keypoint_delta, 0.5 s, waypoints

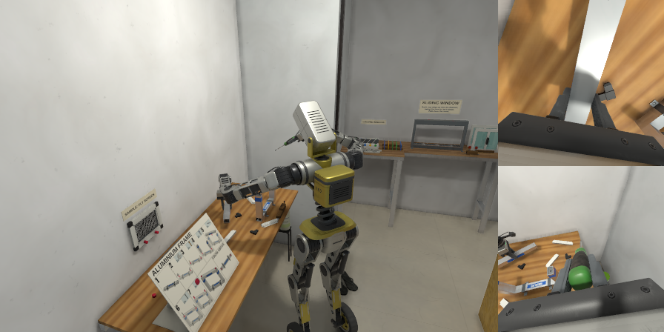R 245 651 1945, -69 57 44, 45 -14 88, 28. L -207 993 1686, 0 100 0, 100 0 3, 38. Base. Camera 1061, -2 39 92, 100 6 0

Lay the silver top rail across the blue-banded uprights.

R500500500513495525488503475 L592336552504496509525501524 B500500500
